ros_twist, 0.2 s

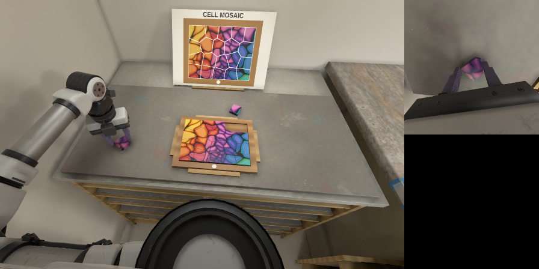R 578 321 40, 0 0 -100, 39 -92 0, 49. Base. Head 5 53. Camera 244 7 550, 60 5 -80, 9 -100 0

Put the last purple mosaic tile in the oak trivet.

twist: {linear: {x: 0.001, y: -0.005, z: 0.041}, angular: {x: 0.00, y: 0.01, z: -0.02}}
gripper: {position: 0.045}
cmd_vel: {linear: {x: 0.000, y: 0.000}, angular: {z: 0.00}}
head: {pan: 0.00, tilt: 0.00}
